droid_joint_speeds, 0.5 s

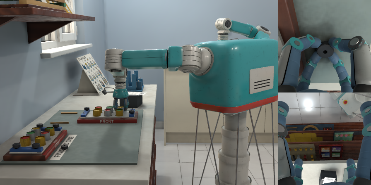R joints 81 81 -42 138 120 -101 -10, 281 -266 258, 0 0 -100, 0 100 0, 126, tips 0 -73 123, 72 0 123, 0 72 123, -72 0 123. L joints 77 59 -85 89 -89 72 48, 510 297 22, 0 0 -100, 100 4 0, 21, tips 0 18 122, 17 0 122, 0 -16 121, -17 0 122. Torso joints 397. Base. Camera -836 1260 457, 76 -62 -20, -63 -77 -2

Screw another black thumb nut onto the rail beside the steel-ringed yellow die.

[0.00, 0.00, 0.00, 0.00, 0.00, 0.00, 0.00, 0.00, 0.000, 0.000, 0.000, 0.000, 0.000, 0.000, 0.000, 0.000, 0.000, 0.000, 0.000, 0.000, 0.03, 0.02, 0.01, 0.02, 0.02, 0.03, 0.00, 0.95, 0.000, 0.000, 0.000, 0.000, 0.000, 0.000, 0.000, 0.000, 0.000, 0.000, 0.000, 0.000, 0.000, 0.000, 0.000, 0.000]
